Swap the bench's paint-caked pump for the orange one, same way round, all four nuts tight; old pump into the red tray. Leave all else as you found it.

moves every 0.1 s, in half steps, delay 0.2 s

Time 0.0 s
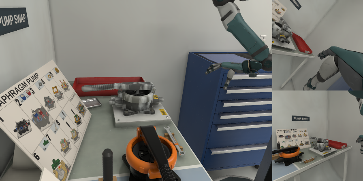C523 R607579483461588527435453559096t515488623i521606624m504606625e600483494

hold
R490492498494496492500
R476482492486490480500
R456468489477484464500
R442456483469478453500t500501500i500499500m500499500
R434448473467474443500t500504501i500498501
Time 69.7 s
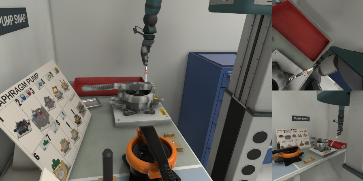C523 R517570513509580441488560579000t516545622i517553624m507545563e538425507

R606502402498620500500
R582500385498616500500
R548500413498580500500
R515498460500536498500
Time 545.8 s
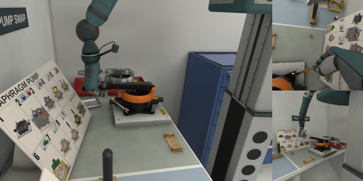C523 R470576424542576549456565438000t516543623i517552624m507545563e513447429

R479500568504564502500
R492496518502520502500
R490486490500498502500
R488476476500488502500
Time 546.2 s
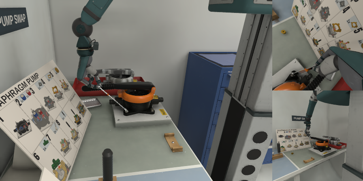C523 R464576440562576520429565474000t516543623i517552624m507545563e510452445

R513472432498452508500
R550474389496412512500
R584484371498390508500
R606492388500386502500
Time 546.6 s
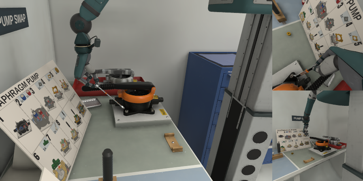C523 R464572431554578532434562458000t516543623i517552624m507545563e511448441

R625498422500386500500
R635498454500388500500
R642500480502388498500
R642500508502388498500
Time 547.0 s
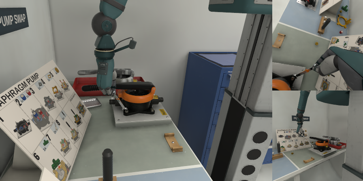C523 R485570412512580559483560422000t516543623i517552624m507545563e517434422

R633502538502388498500
R615502560502396500500
R571500547502432500500
R528500520
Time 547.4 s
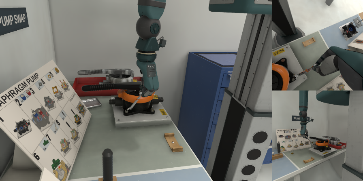C523 R511570415466580550544560434000t516543623i517552624m507545563e524424413

R500500502502496498500
hold
hold
R480502500506500490500
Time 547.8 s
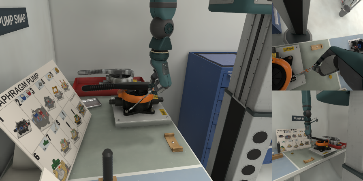C523 R517570419457580542558560445000t516543623i517552624m507545563e525423413

R462506501510498482500
R464514505
R474514506502502494500
R484512498502510500500
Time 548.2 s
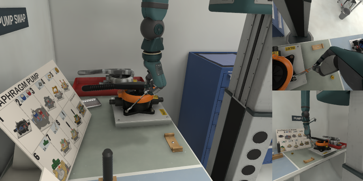C523 R512571419463581545563558447000t516543623i517552624m507545563e523424414

R478506486502524502500
R449508467504550504500
R415512459506576506500
R389510470504596508500
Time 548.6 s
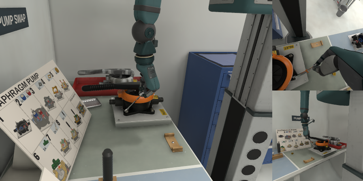C523 R508573418469581550556558441000t516544623i517552624m507545563e522428415

R374508496504608510500
R370506524504614508500
R379506552504614506500
R397504574504612506500
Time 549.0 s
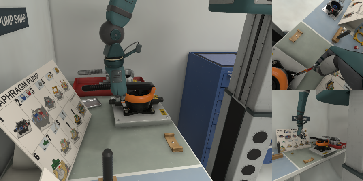C523 R486575414507578562502562422000t516544623i517552624m507545563e518437418

R414504594504614504500
R436502609504614504500
R462500609504604504500
R481498568502564502500
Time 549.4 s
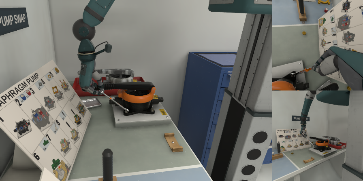C523 R467576429550576540444565448000t516543623i517552624m507545563e512449434

R492494520500520502500
R490486488500496502500
R488478474500488502500
R511474432498452506500
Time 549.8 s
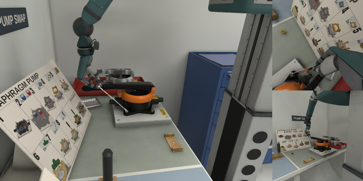C523 R464575440561576520428564474000t516543623i517552624m507545563e510451445

R546476389496412510500
R582484371498390508500
R604494386500388502500
R623498420500388500500
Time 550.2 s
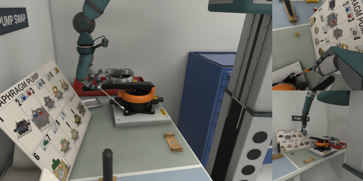C523 R468571425544580541442560445000t516543623i517552624m507545563e512444435

R635498452500388500500
R642500482502388498500
R644500507502388498500
R635500538502388498500
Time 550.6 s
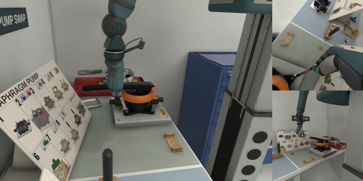C523 R491570410500580560499560420000t516543623i517552624m507545563e519431418

R617502558502396500500
R571500549500434500500
R524500520502474498500
R500500500502496498500
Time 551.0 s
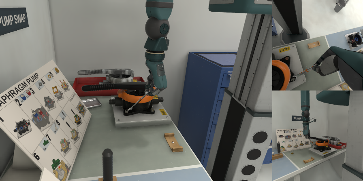C523 R516570418458580544554560442000t516543623i517552624m507545563e525423412

hold
hold
hold
hold
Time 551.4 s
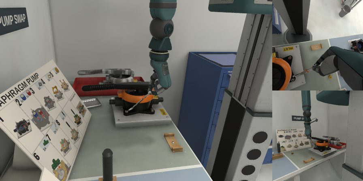C523 R517570418457580542558560445000t516543623i517552624m507545563e525423412

hold
hold
hold
R478502500506500490500
